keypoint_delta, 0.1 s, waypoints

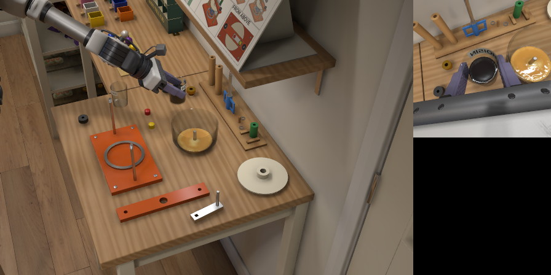R -66 909 1217, 74 65 17, 24 -2 -97, 50. Base. Camera 1028, 1 67 74, 100 -2 0

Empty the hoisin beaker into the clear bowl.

R520467432504513467496499485 B500500500
